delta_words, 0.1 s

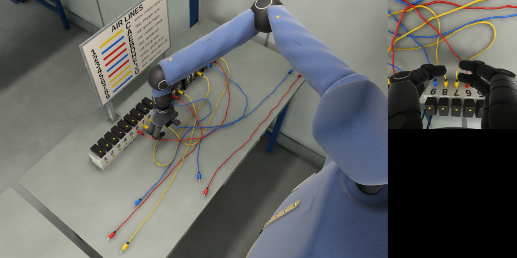R -134 1285 857, -6 99 10, -65 4 -76, 24, tips 0 -24 159, 15 22 160, -15 22 160. Base. Camera 2230, 0 83 56, 100 0 0

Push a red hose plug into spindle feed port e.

R right 61 up 4 away 30 tipnear 1 cw 7t500500500i500501500m500500500 B500500500
